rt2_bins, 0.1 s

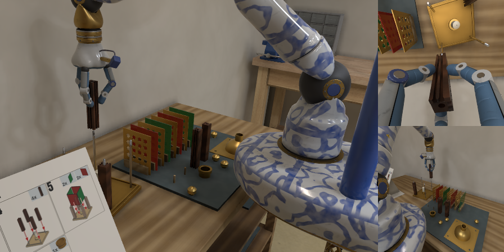R 577 228 248, 0 -1 -100, 57 82 -1, 21, tips 0 -19 146, 16 9 146, -16 9 146. Base. Camera -58 820 542, 46 -80 -39, -85 -52 6

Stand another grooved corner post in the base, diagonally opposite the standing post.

0 128 128 126 128 128 128 244 128 128 128 128 128 128 128 128 128 128 128 128
